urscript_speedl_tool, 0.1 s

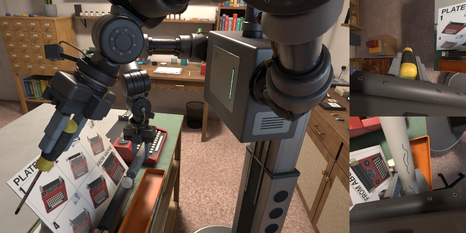R -117 532 754, 1 100 0, 99 -1 -17, 35. L -201 227 351, -52 82 -26, 33 47 82, 29. Base. Camera 1472, 1 44 90, 100 -2 0

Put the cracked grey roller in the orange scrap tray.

speedl(in_tool([-0.211, 0.071, 0.076, 0.00, 0.00, 0.00]), a=5) # right
rq_move(253) # right
speedl(in_tool([0.000, 0.000, 0.000, 0.00, 0.00, 0.00]), a=5) # left
rq_move(255) # left
set_base([0.000, 0.000, 0.00])
